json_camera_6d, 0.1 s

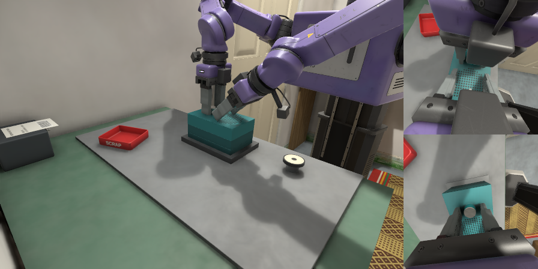R 31 -77 672, -2 91 42, 69 -29 66, 44. L 67 -64 640, -52 43 74, 69 -29 66, 60. Base. Camera 325, 2 -91 -42
{"right": {"position": [0.031, -0.077, 0.672], "rotation": [-0.723, -0.304, 0.620, 0.691, -0.291, 0.662], "gripper": 0.044}, "left": {"position": [0.067, -0.064, 0.640], "rotation": [-0.498, -0.855, 0.146, 0.693, -0.291, 0.660], "gripper": 0.060}, "base": [0.000, 0.000, 0.000]}

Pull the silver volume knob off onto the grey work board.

{"right": {"position": [0.030, -0.076, 0.673], "rotation": [-0.723, -0.302, 0.622, 0.691, -0.292, 0.662], "gripper": 0.004}, "left": {"position": [0.064, -0.059, 0.645], "rotation": [-0.501, -0.853, 0.148, 0.694, -0.294, 0.657], "gripper": 0.060}, "base": [0.000, 0.000, 0.000]}
